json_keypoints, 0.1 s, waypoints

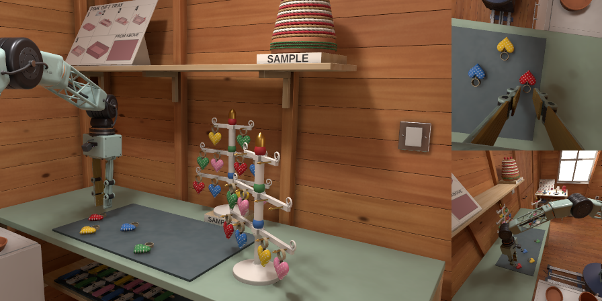R 992 455 72, -3 0 -100, 0 100 0, 36. Base. Camera 81 -736 510, 80 57 -17, 58 -81 1
{"arm": {"points": [995.8, 454.5, 192.2, 991.8, 426.7, 72.2, 992.0, 483.1, 72.3]}, "base": [0.0, 0.0, 0.000]}

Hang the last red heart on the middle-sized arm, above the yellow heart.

{"arm": {"points": [995.8, 454.0, 177.5, 992.9, 427.3, 57.2, 993.0, 483.6, 57.9]}, "base": [-0.6, 0.1, 0.000]}
